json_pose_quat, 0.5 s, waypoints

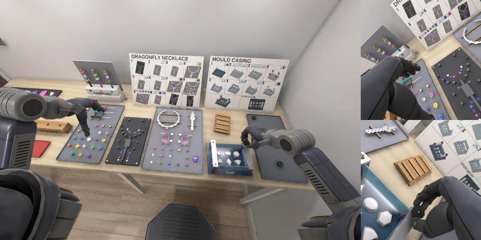R 445 -273 83, 0 0 -100, 96 28 0, 19, tips 14 30 124, 24 63 126, 6 64 125, -10 42 56, -22 41 51. L 403 368 230, 0 0 -100, -100 0 0, 96, tips 15 12 123, 21 -106 124, 4 -106 125, -13 -107 122, -28 -104 102. Base. Camera 107 7 664, 60 5 -80, 9 -100 0
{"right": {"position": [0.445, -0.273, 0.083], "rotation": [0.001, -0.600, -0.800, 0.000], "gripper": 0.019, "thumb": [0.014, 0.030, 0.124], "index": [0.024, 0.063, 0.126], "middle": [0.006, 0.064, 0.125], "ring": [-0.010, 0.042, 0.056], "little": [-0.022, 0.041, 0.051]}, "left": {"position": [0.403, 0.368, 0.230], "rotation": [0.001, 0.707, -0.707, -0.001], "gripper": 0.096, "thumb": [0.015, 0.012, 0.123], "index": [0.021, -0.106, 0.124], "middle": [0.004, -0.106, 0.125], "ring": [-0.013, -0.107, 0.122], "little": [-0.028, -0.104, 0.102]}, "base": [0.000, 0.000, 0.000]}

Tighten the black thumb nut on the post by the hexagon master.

{"right": {"position": [0.447, -0.271, 0.084], "rotation": [0.003, -0.918, -0.397, -0.001], "gripper": 0.004, "thumb": [0.016, 0.041, 0.121], "index": [0.023, 0.056, 0.124], "middle": [0.006, 0.057, 0.123], "ring": [-0.010, 0.043, 0.056], "little": [-0.022, 0.042, 0.050]}, "left": {"position": [0.404, 0.368, 0.230]}}
